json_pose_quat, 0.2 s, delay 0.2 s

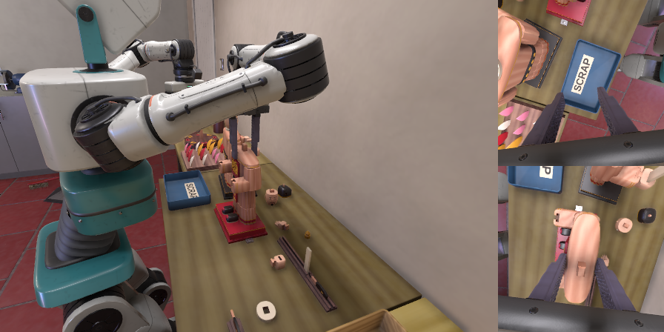R 391 -109 242, 2 1 -100, 97 -24 2, 50. L 327 150 256, 0 0 -100, -97 -24 0, 57. Base. Camera -1 -704 518, 52 75 -41, 83 -56 1
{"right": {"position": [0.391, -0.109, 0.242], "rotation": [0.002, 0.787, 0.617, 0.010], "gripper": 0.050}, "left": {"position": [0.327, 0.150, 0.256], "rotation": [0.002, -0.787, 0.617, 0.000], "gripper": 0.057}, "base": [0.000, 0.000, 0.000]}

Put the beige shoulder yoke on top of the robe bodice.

{"right": {"position": [0.391, -0.110, 0.239], "rotation": [0.001, 0.787, 0.617, 0.008], "gripper": 0.040}, "left": {"position": [0.328, 0.150, 0.255], "rotation": [0.003, -0.787, 0.617, -0.001]}}
